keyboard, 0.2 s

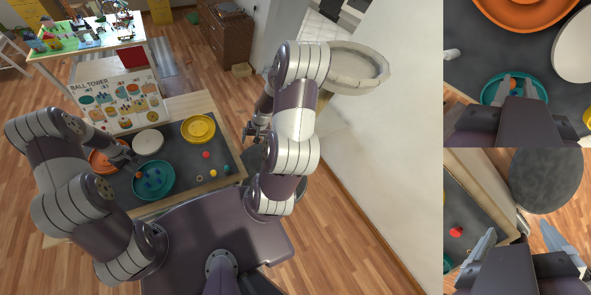R 158 649 420, 0 100 0, 100 0 -7, 94. L -437 718 314, 1 100 -1, 54 0 84, 30. Base. Camera 1570, 0 86 51, 100 0 0

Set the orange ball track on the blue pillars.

L> a18 r2 w23 e13 x4
